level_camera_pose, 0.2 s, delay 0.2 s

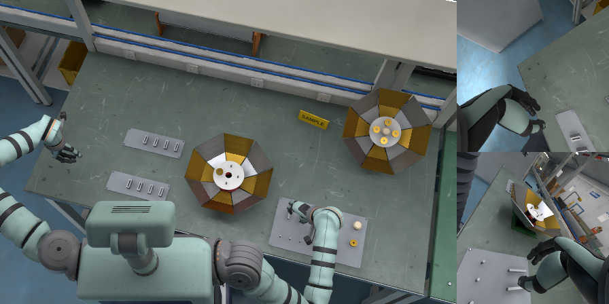R 210 1595 478, -1 100 1, -63 -1 78, 31, tips 13 17 104, 20 61 105, 5 61 105. L -543 1502 662, 59 80 -1, 80 -59 15, 16, tips 13 -25 105, 20 -54 105, 6 -54 106. Base. Camera 1718, -1 91 41, 100 1 0
R553899370499600501437499578031t500500500i500500500m500500500 L364875415559580499580441515016t500500500i500500500m500500500 B500500500

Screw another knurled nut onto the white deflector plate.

R568909359500600500432500574031 L364875415559580499580441515017i500501500
